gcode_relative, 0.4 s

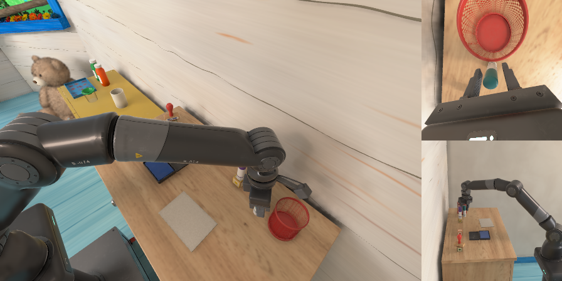R 675 -409 59, 9 -15 -98, -85 -52 0, 46. Camera 413 -493 569, 46 52 -73, 74 -67 -1

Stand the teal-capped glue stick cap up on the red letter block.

G91 G1 X0.7 Y-1.9 Z-3.8 A0.0 B0.0 C0.0 S19.1
